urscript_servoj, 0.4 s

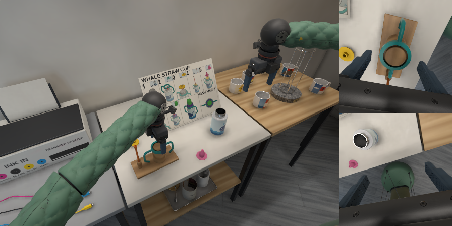R joints 111 42 -87 116 -69 98 -104, 632 -108 295, 0 0 -100, 0 -100 0, 110. L joints 98 66 -92 121 95 -93 -28, 648 331 120, 0 0 -100, -99 -11 0, 90. Torso joints 502. Base. Camera 148 457 744, 70 -25 -67, -37 -93 -3
servoj([1.9377, 0.7351, -1.5240, 2.0240, -1.2012, 1.7092, -1.8196]) # right
rq_move(0) # right
servoj([1.7062, 1.1436, -1.6014, 2.1109, 1.6586, -1.6196, -0.4892]) # left
rq_move(46) # left
set_torso([0.502])
set_base([0.000, 0.000, 0.0000])

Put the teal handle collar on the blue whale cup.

servoj([1.6763, 1.1449, -1.6104, 2.1143, 1.6304, -1.5948, -0.4797]) # left
set_base([0.000, 0.000, 0.0001])
